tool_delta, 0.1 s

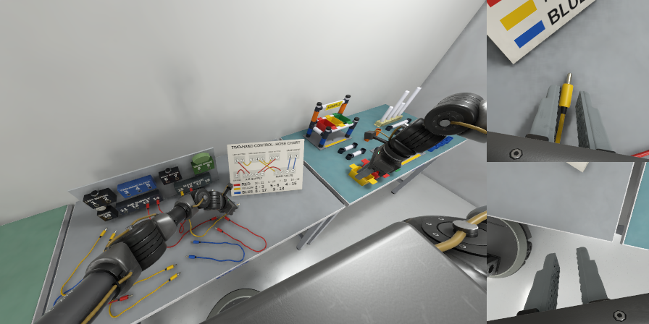R 441 470 393, -19 97 16, 64 0 77, 20. L -46 777 435, 41 83 37, 68 0 -73, 20. Base. Head -21 46. Camera 811, 0 72 70, 100 0 0

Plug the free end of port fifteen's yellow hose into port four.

R500500500 L493500513501499499500 B500500500
